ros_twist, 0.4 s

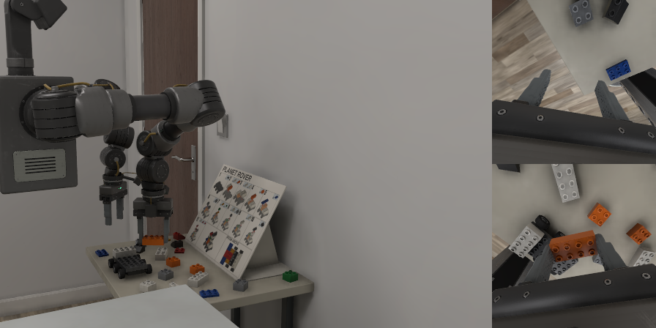R 389 -50 90, 0 0 -100, 82 -58 0, 63. L 368 220 92, 0 0 -100, -74 -67 0, 71. Base. Camera -253 -1456 571, 56 81 -16, 82 -57 1

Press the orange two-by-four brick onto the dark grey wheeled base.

right_twist: {linear: {x: -0.091, y: 0.031, z: -0.006}, angular: {x: -0.01, y: -0.01, z: 0.73}}
right_gripper: {position: 0.052}
left_twist: {linear: {x: 0.000, y: 0.000, z: 0.000}, angular: {x: 0.00, y: 0.00, z: 0.00}}
left_gripper: {position: 0.071}
cmd_vel: {linear: {x: 0.000, y: 0.000}, angular: {z: 0.000}}
